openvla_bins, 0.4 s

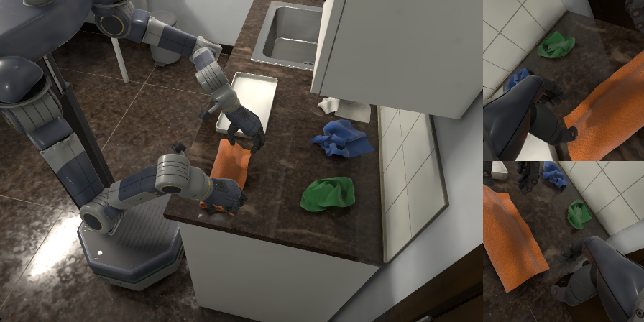R -47 118 889, -4 61 79, 95 -22 22, 43, tips 15 18 124, 24 76 125, 6 76 125, -10 40 66, -21 40 59. L 5 -47 1029, -8 60 79, -92 -34 17, 52, tips 15 -13 125, 21 -81 126, 4 -80 125, -12 -79 122, -27 -81 109. Base. Camera 1761, 3 -62 -79

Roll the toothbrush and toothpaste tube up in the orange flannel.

142 115 156 124 147 164 97 128 130 128 128 126 128 128 126 128 128 128 127 128 128 128 136 131 140 127 131 136 105 128 123 128 128 133 128 128 132 128 128 132 128 128 131 128 128 128 128
